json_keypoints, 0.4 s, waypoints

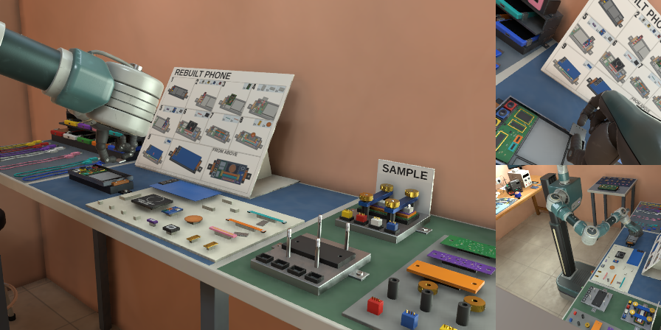R 556 86 55, 8 2 -100, 100 -1 8, 6, tips 18 32 106, 18 61 108, 7 45 63, -10 42 56, -22 42 51. Base. Camera -48 -876 332, 72 65 -25, 68 -74 1
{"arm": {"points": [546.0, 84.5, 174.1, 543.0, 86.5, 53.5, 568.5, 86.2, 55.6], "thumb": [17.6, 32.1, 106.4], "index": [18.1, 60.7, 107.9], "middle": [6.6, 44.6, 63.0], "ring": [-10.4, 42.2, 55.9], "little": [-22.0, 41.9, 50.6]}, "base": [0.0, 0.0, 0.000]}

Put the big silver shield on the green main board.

{"arm": {"points": [536.4, 163.4, 155.1, 539.6, 165.8, 34.8, 559.5, 165.6, 36.9], "thumb": [17.8, 37.8, 103.1], "index": [19.3, 54.7, 104.5], "middle": [6.6, 44.6, 62.9], "ring": [-10.6, 42.4, 55.8], "little": [-21.6, 41.9, 50.4]}}
